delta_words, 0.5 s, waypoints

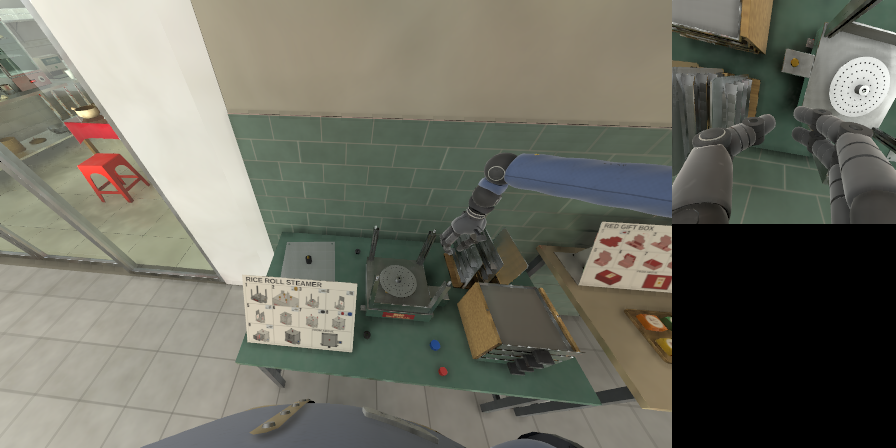R 472 708 559, -1 100 0, -100 -1 -5, 22, tips 0 -23 176, 15 22 178, -15 22 178. Base. Camera 978, 0 71 70, 100 0 0

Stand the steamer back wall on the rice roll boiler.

R right 190 up 4 away 38 cw 5 open 1t500499501i500501500m500500500 B500500500
